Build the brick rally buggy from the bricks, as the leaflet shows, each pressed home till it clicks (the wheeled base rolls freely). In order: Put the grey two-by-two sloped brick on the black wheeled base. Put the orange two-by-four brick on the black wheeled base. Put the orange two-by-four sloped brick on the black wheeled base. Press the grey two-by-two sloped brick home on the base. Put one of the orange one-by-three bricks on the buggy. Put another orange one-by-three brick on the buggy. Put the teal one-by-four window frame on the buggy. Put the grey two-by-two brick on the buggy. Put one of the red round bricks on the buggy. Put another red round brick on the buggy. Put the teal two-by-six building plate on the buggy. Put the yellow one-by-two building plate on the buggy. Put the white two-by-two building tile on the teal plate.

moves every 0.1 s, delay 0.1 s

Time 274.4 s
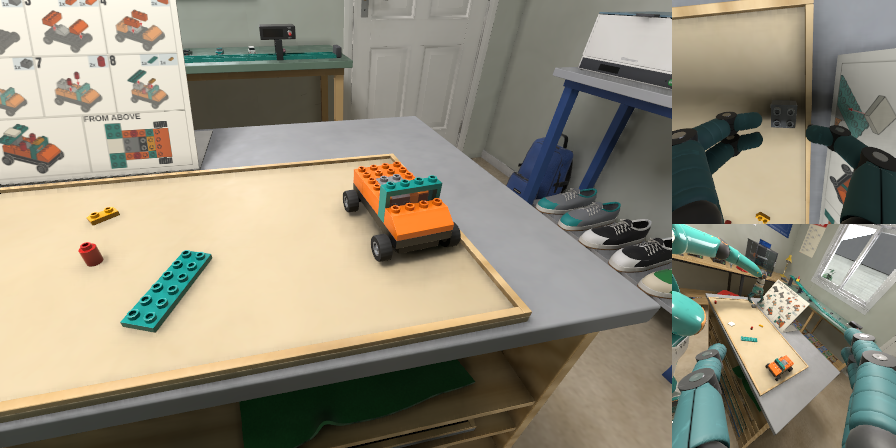C536 R564459268418523553540457581126t500425646i512574647m488574647e629508202 L359547336500600500490500600042t500530629i512471631m488471631e376471266 E505535

L499513500
L500510500
L501506500
hold
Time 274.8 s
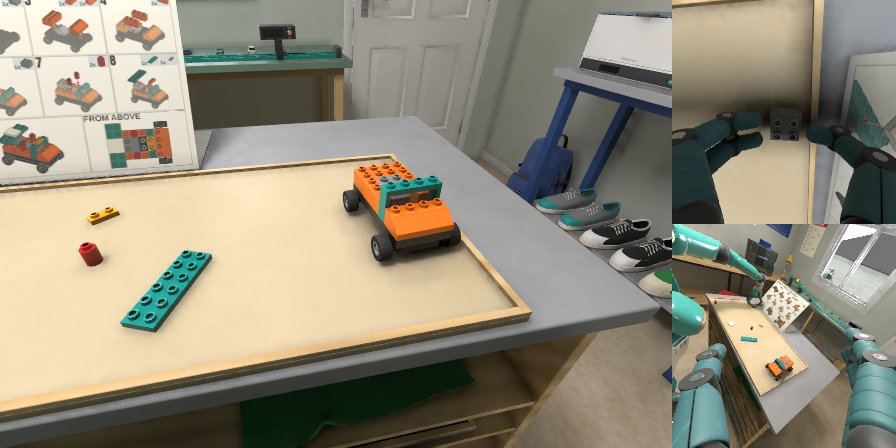C536 R564459268418523553540458581126t500425646i512574647m488574647e629508202 L358553336500600500489500599042t500530629i512471631m488471631e377474267 E505535

L500501500
Lt500495500i500504500m500504500
Lt500494500i500505500m500505500
Li500505500m500505500
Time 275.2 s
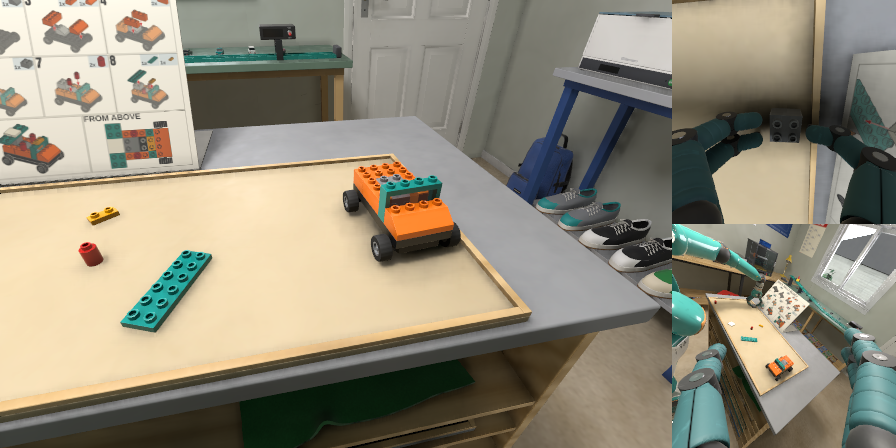C536 R564459268418523553540457581126t500425646i512574647m488574647e629508202 L358554336500600500489500599041t500530629i512471631m488472631e378475267 E505535

Lt500497500i500505500m500505500
Li500505500m500505500
Lt500498500i500505500m500505500
Lt500497500i500505500m500505500
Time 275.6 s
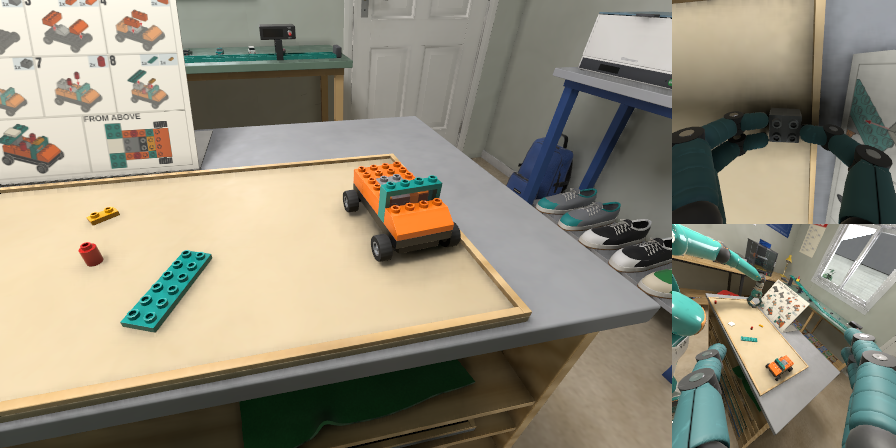C536 R564459268418523553540457581126t500425646i512574647m488574647e629508202 L358554336500600500489500599030t500524629i512478631m488478631e378475267 E505535

Lt500501500i500501500m500501500
Lt500500499i500501499m500501499
hold
Lt500497499i500502499m500503499
L500500500
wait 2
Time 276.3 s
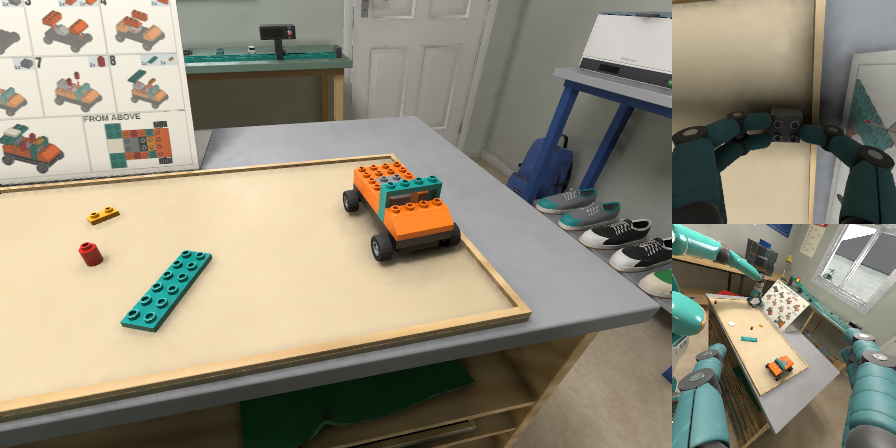C536 R564459268418523553540458581126t500425646i512574647m488574647e629508202 L358554336500600500489500599027t500524629i512480631m488480631e377475267 E505535

L500497500m500502499
L500492500
L504483500503500502500i500502499e491482491
L509476500506501504500i500502500m500502500
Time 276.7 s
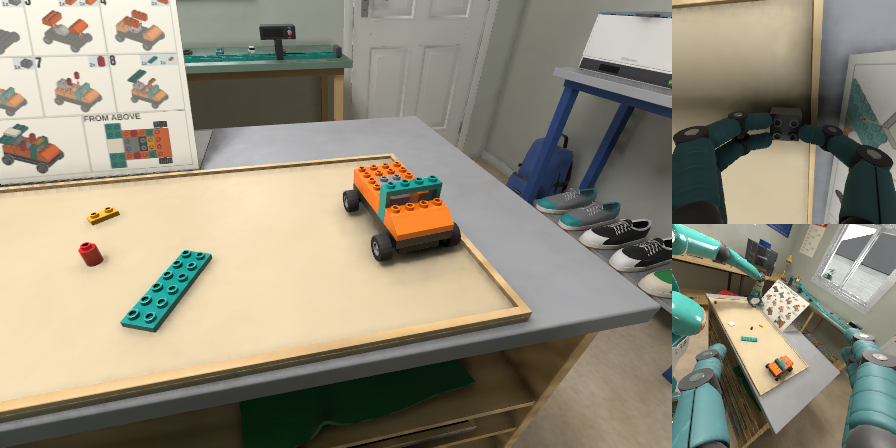C536 R564459268418523553540458581126t500425646i512574647m488574647e629508202 L359551336500600501489499599026t500523629i512480630m488481631e377474266 E505535

L516477499510504506500
L523483499513506508500
L531487499515508509500
L537490499516510509500
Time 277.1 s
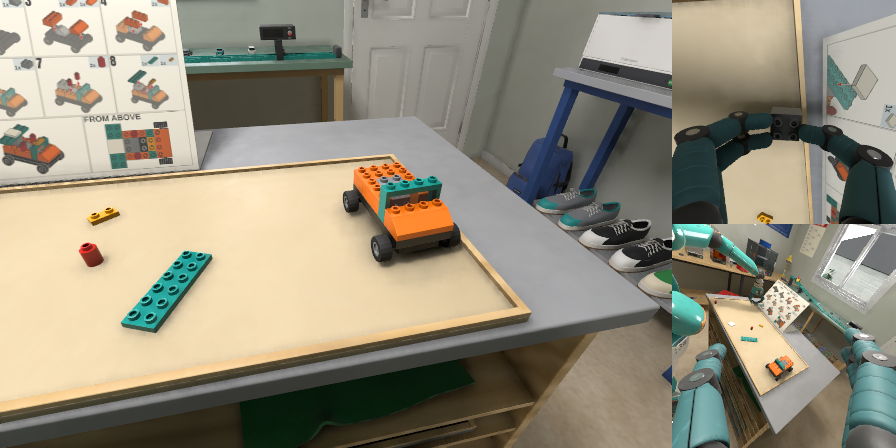C536 R564459268418523553540457581126t500425646i512574647m488574647e629509202 L368542336488597521499479598025t500523629i512481631m488481631e369461255 E505535

L543493499516512508500
L547494500516513508500
L551495500515513507500
L554496500515513506500
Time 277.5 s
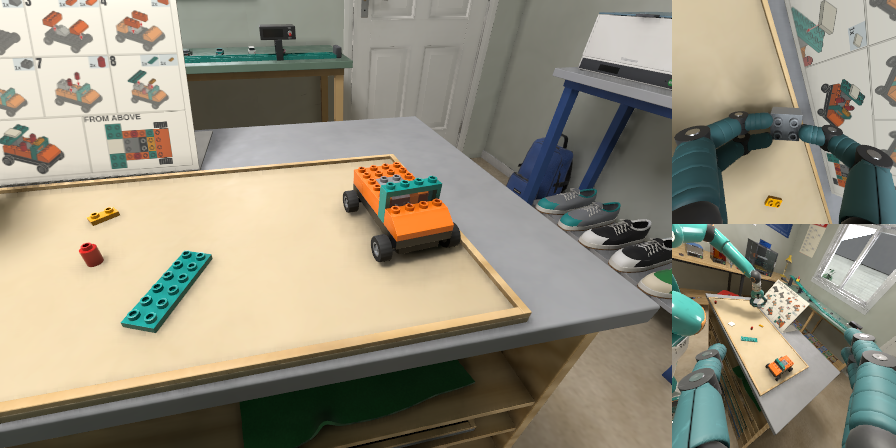C536 R564459268418523553540458581126t500425646i512574647m488574647e629508202 L385539337482589543518461590025t500523629i512481631m488481631e367458251 E505535

L557497500514514505500
L559497501512514504500e507512515
L561497501510515503500
L563498502508515502500
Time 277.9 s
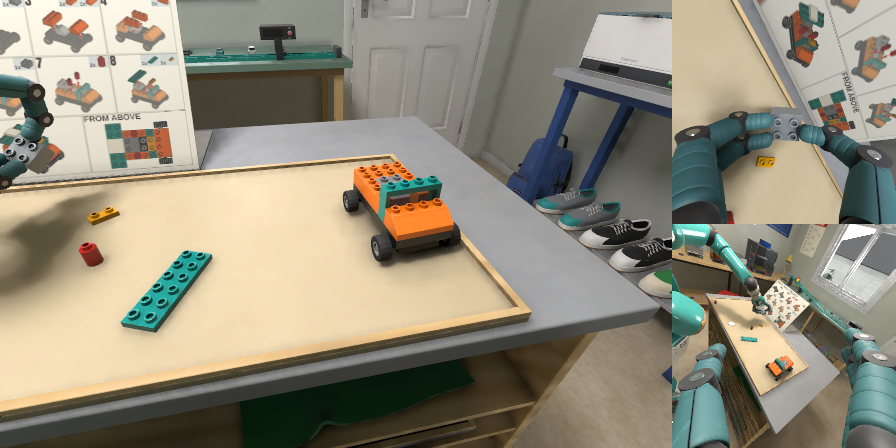C536 R564459268418523553540458581126t500425646i512574647m488574647e629508202 L414537338488576563542446573025t500523629i512481631m488481631e369464256 E505535

L563498502505515501500
L563499502502516500500e520514526
L563499501500516500500e523511528
L563499502499515500500e527511529
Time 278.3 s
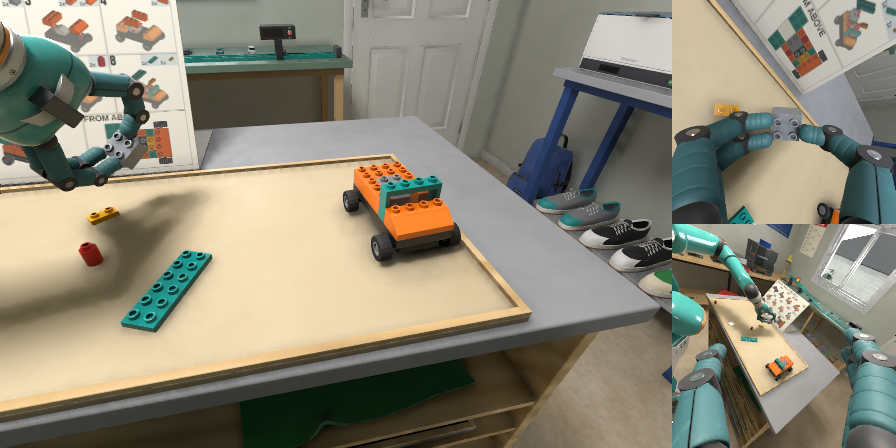C536 R564459268418523553540457581126t500425646i512574647m488574647e629508202 L439537339501573568556443561025t500523629i512481631m488481631e375470264 E505535

L562500502496515501500e531509531
L562498503493516502500e536503531
L560500502490516504500e541500532
L558498503489515505500e545496530
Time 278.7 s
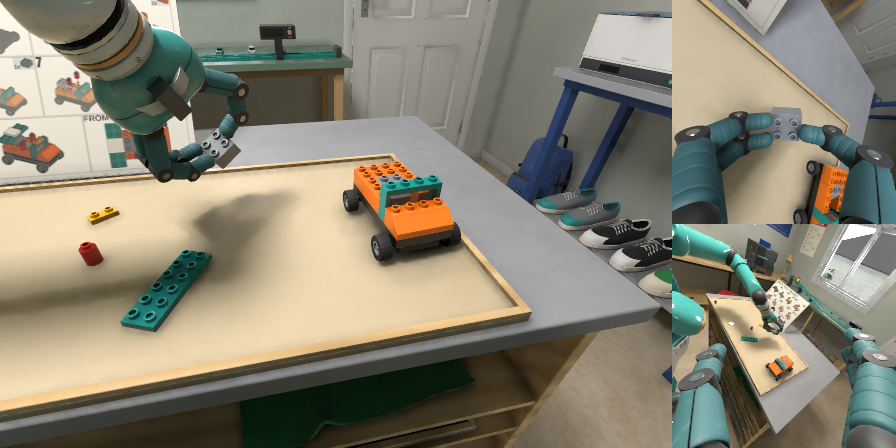C536 R564459268418523553540457581126t500425646i512574647m488574647e629508202 L466537340514579560570449550025t500523629i512481631m488481631e389473278 E505535

L555501502486514506500e549495528
L553499503485513507500
L549501503485513508500
L544501503484512508500
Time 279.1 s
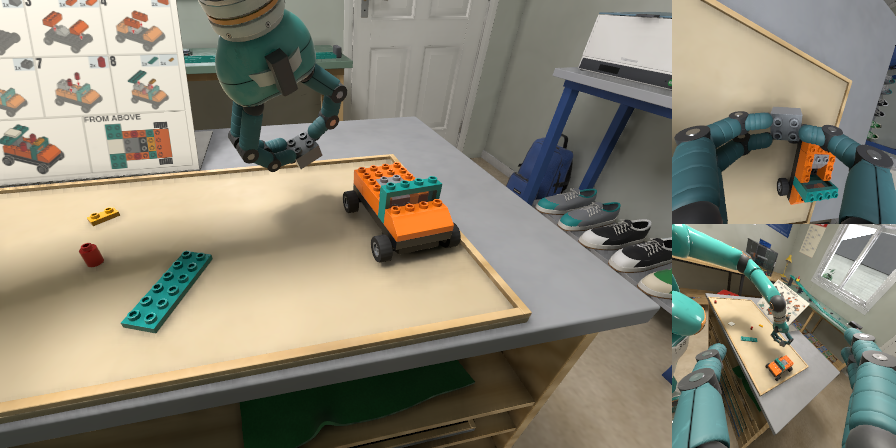C536 R564459268418523553540457581126t500425646i512574647m488574647e629508202 L490537341517591539584466543025t500523629i512481631m488481631e410471290 E505535

L539501503484511509500
L534501502484510509500
L527502502485508509500
L520502502488506508500
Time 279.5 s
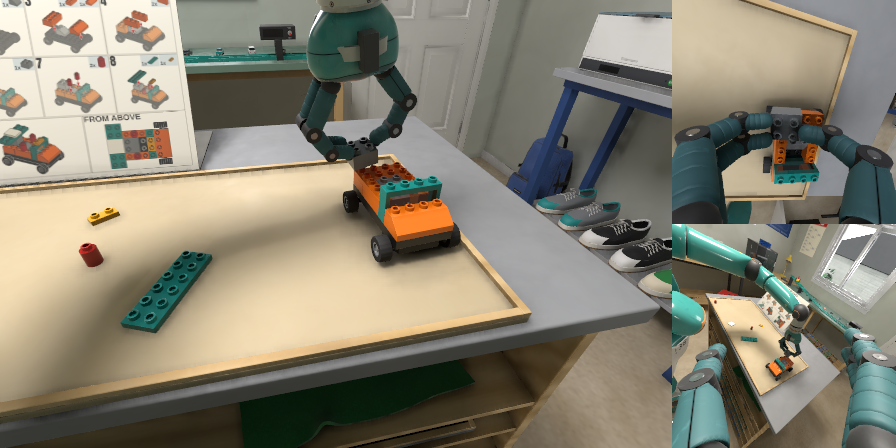C536 R564459268418523553540458581126t500425646i512574647m488574647e629508202 L507538341509599513593487534025t500523629i512481631m488481631e435470296 E505535

L514502502491504506500
L508502501493502504500
L503503501
L501503501499500501500
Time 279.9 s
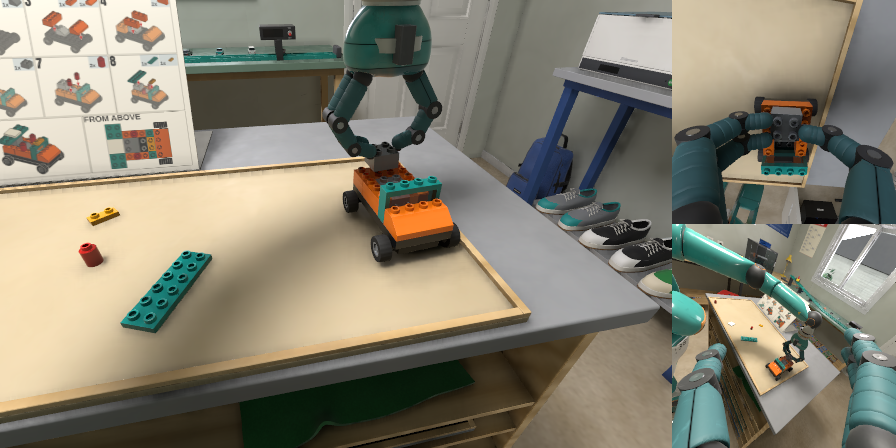C536 R564459268418523553540457581126t500425646i512574647m488574647e629508202 L512539341502600500595498530025t500523629i512481631m488481631e453471295 E505535

hold
L500501500
hold
hold
L500500500
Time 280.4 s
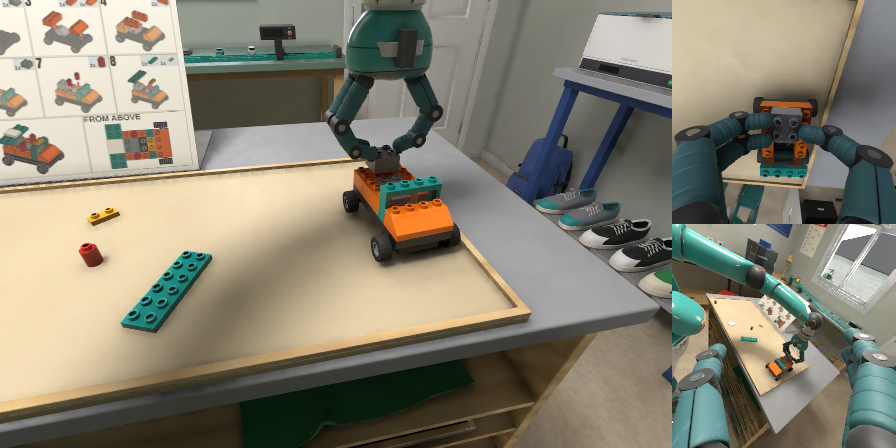C536 R564459268418523553540457581126t500425646i512574647m488574647e629508202 L512539342501600499595499530025t500523629i512481631m488481631e455472294 E505535

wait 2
L501500499499499501500
L501500499499499502500
L501499499500499502500
hold
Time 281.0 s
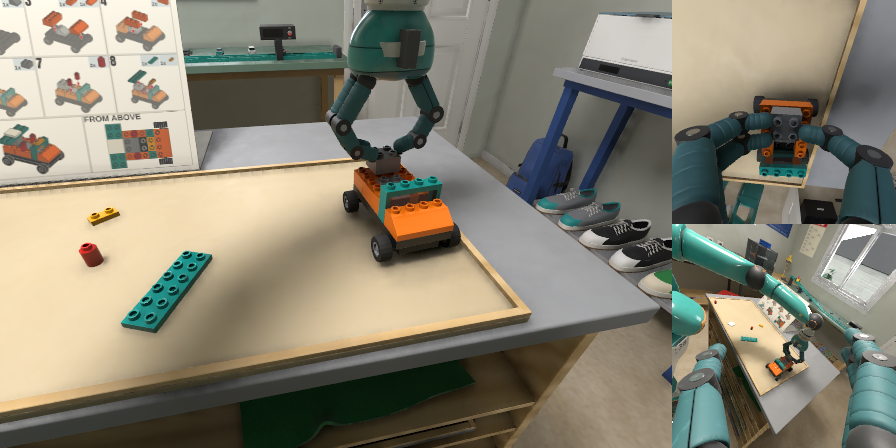C536 R564459268418523553540457581126t500425646i512574647m488574647e629509202 L512539341500600498595501531025t500523629i512481631m488481631e457472294 E505535

hold
hold
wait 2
L501502500499500500500
L501503500
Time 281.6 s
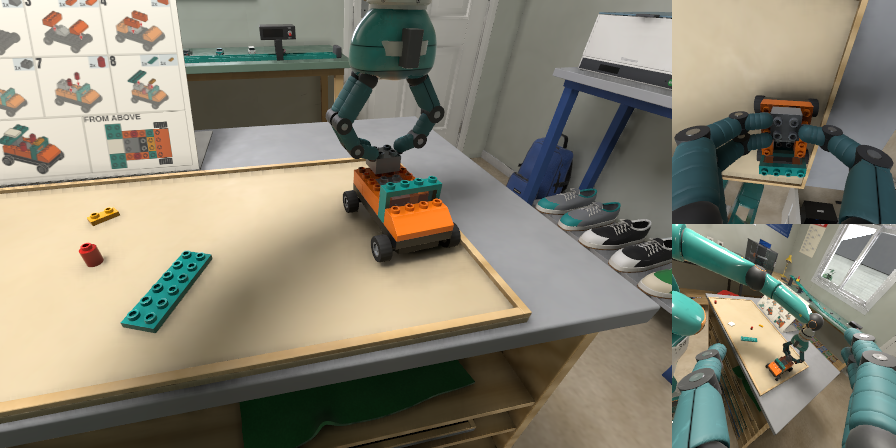C536 R564459268418523553540458581126t500425646i512574647m488574647e629509202 L512539341499600499595501532025t500523629i512481631m488481631e457471294 E505535

L501502500
L501501501
L500501500
L499501499
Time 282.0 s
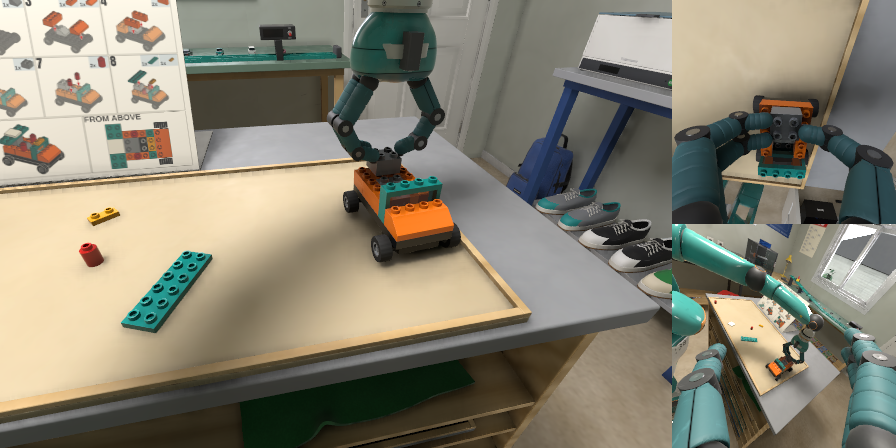C536 R564459268418523553540457581126t500425646i512574647m488574647e629509202 L513540341499600498595502532025t500523629i512481631m488481631e459472294 E505535

L499502500
L500502501
hold
hold
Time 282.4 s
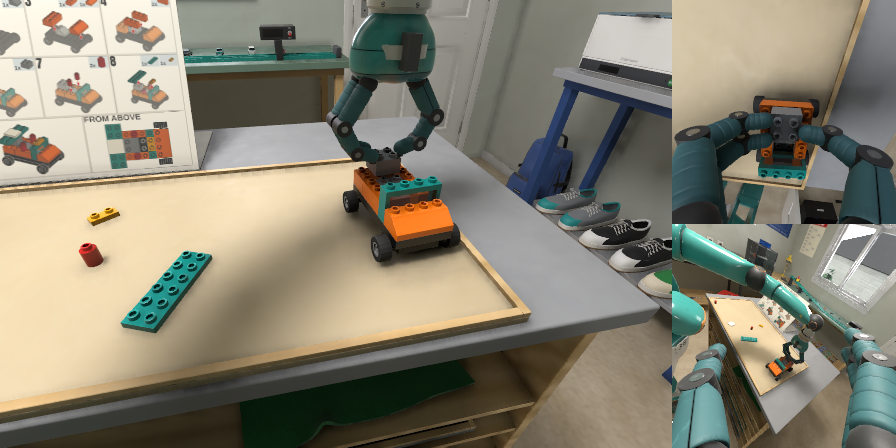C536 R564459268418523553540457581126t500425646i512574647m488574647e629509202 L513540341499600498595502532025t500523629i512481631m488481631e458472294 E505535

hold
hold
L500504500
L500506500
L501507500
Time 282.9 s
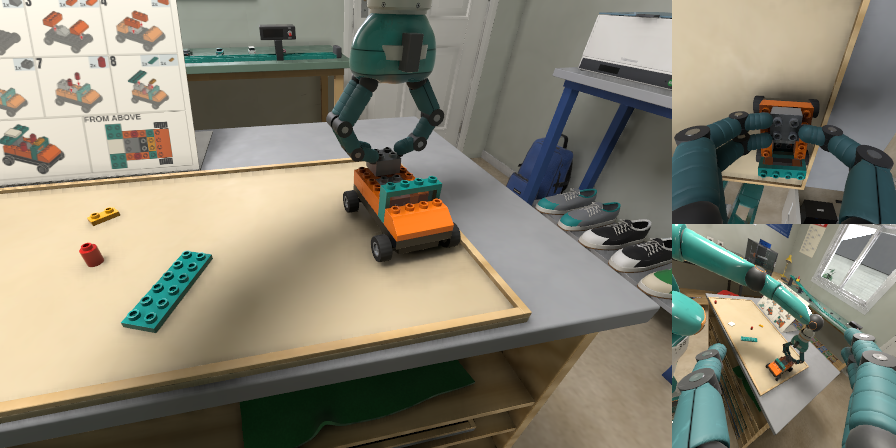C536 R564459268418523553540457581126t500425646i512574647m488574647e629509202 L513540342499600498595502532026t500523629i512481631m488481631e458472294 E505535

L501507500
L500507500
L500507500
hold
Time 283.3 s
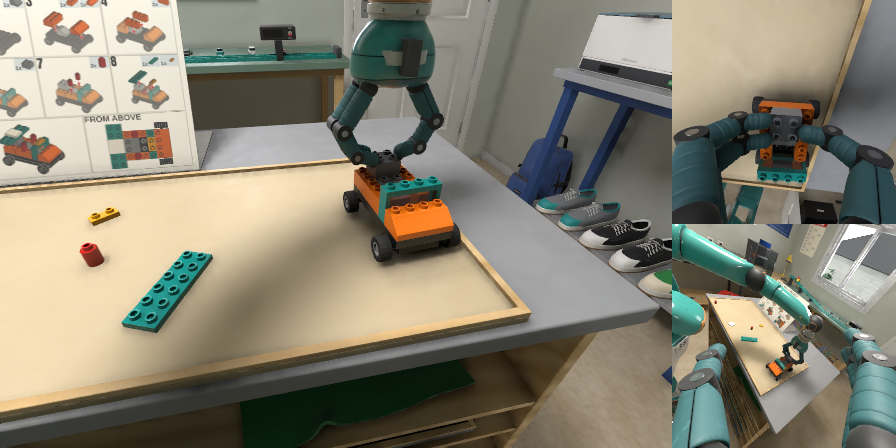C536 R564459268418523553540458581126t500425646i512574647m488574647e629509202 L513541342499600498595502532026t500523629i512481630m488481630e459473294 E505535

L500508500
hold
hold
hold
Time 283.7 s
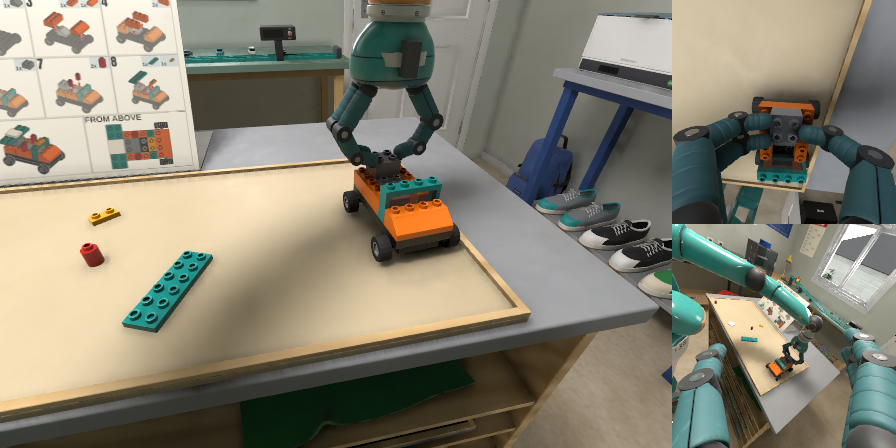C535 R564459268418523553540457581126t500425646i512574647m488574647e629509202 L513541342499600498595502532026t500524629i512481630m488481630e459473294 E505535

hold
hold
L500504500
L500501500m500502500
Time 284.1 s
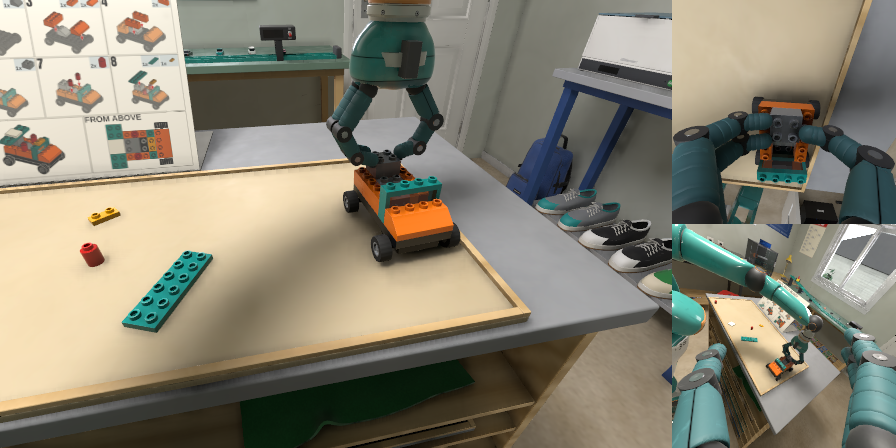C535 R564459268418523553540458581126t500425646i512574647m488574647e629509202 L513541342499600498595502532026t500524628i512481630m488481630e459473294 E505535

L500500500t500499500i500501500m500501500
Lt500501500i500499500m500499500
Lt500503500i500498500m500498500
Lt500504500i500496500m500496500
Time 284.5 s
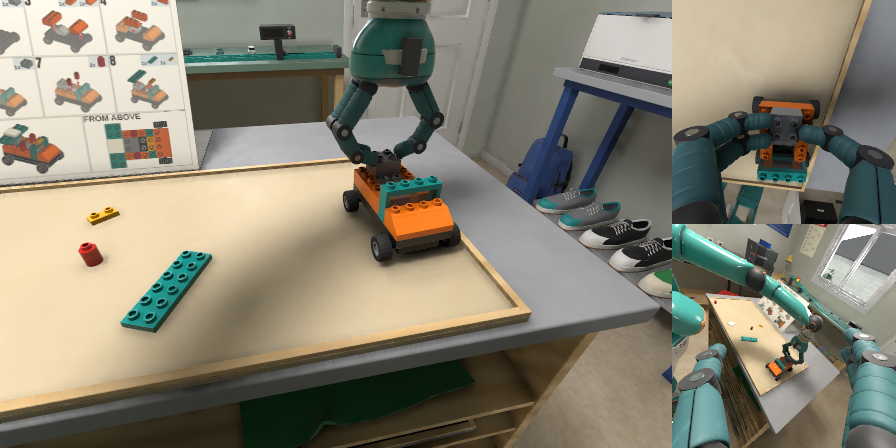C536 R564459268418523553540457581126t500425646i512574647m488574647e629508202 L513541341499600498595502532026t500524629i512481630m488481630e458473294 E505535

Lt500505500i500495500m500495500
Lt500503500i500494500m500494500
L500501500
Lm500497500
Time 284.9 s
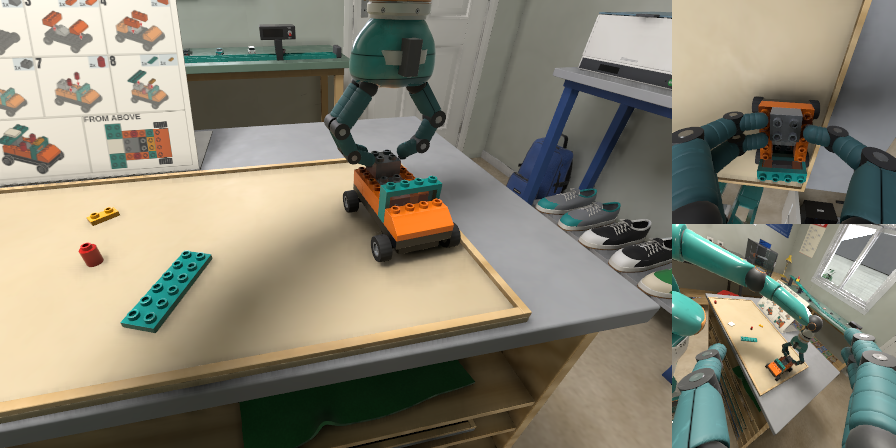C536 R564459268418523553540457581126t500425646i512574647m488574647e629508202 L513541341499600498595502532036t500528629i512476630m488476630e458473294 E505535

hold
Lt500500501i500499500
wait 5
L501501500
hold
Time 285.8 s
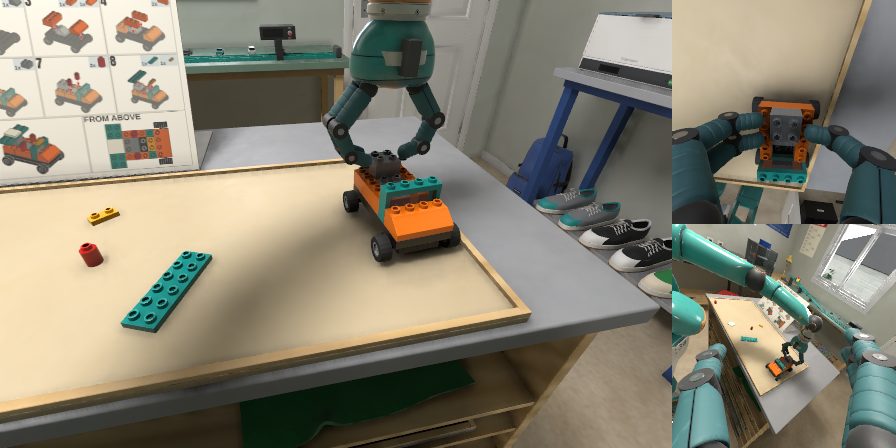C536 R564459268418523553540457581126t500425646i512574647m488574647e629508202 L513541341499600498595502532039t500529630i512473630m488473631e458473294 E505535

hold
hold
L499492500
L500484500
L500479500
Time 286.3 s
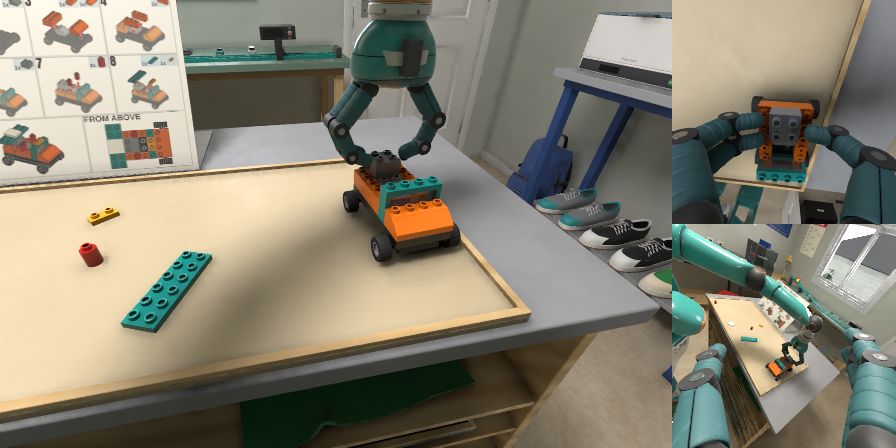C536 R564459268418523553540458581126t500425646i512574647m488574647e629508202 L513540341499600498595502532039t500529630i512473630m488473631e458472294 E505535

L500479499
L500482500
L500487500
L500494500
